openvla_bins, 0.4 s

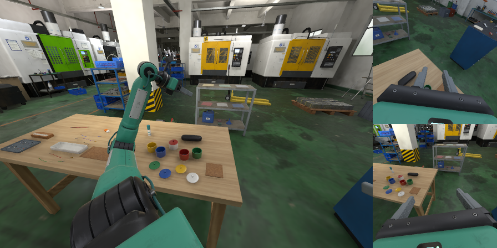R 408 114 237, -8 -11 99, 98 -18 6, 110. L 5 -152 617, 77 28 57, 48 34 -81, 40. Camera 566, 0 -89 -46

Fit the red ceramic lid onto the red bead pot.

128 128 128 128 128 128 255 106 175 164 112 78 118 92
